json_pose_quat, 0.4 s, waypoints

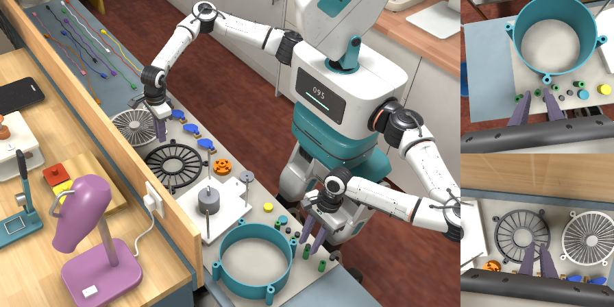R 511 -361 117, 0 0 -100, -5 -100 0, 14. L 366 252 75, 24 0 -97, 0 -100 0, 34. Base. Camera 1010 739 1272, -41 -56 -72, -81 58 1
{"right": {"position": [0.511, -0.361, 0.117], "rotation": [0.001, 1.000, -0.026, 0.001], "gripper": 0.014}, "left": {"position": [0.366, 0.252, 0.075], "rotation": [0.000, 0.993, 0.000, 0.121], "gripper": 0.034}, "base": [0.000, 0.000, 0.000]}

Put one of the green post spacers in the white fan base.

{"right": {"position": [0.511, -0.360, 0.117]}, "left": {"position": [0.366, 0.252, 0.043], "rotation": [0.002, 0.992, 0.000, 0.126]}}
